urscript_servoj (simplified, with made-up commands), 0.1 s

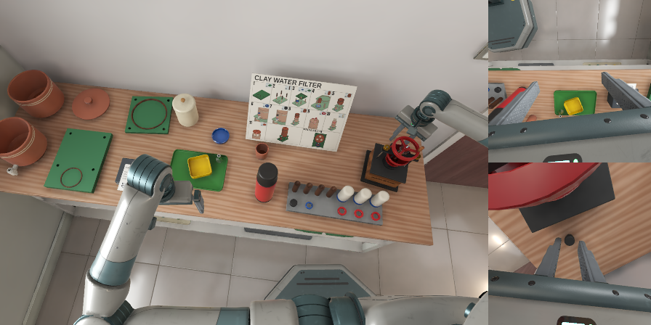R joints 79 35 -88 80 81 -84 -84, 693 -239 754, 0 0 -100, 76 64 0, 35. L joints -32 84 58 119 99 -116 27, 363 563 994, 0 0 -100, 0 100 0, 128. Torso joints 612. Base. Camera 140 375 1827, 40 0 -92, -1 -100 0
right: servoj([1.3756, 0.6069, -1.5433, 1.4026, 1.4221, -1.4590, -1.4694])
right: rq_move(186)
left: servoj([-0.5538, 1.4674, 1.0208, 2.0768, 1.7267, -2.0176, 0.4669])
left: rq_move(0)
set_torso([0.612])
set_base([0.000, 0.000, 0.0000])

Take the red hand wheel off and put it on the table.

right: servoj([1.4706, 0.6214, -1.5111, 1.4408, 1.4866, -1.5603, -1.4327])
left: servoj([-0.5551, 1.4652, 1.0194, 2.0782, 1.7241, -2.0156, 0.4660])
set_torso([0.614])
set_base([0.000, 0.000, -0.0001])
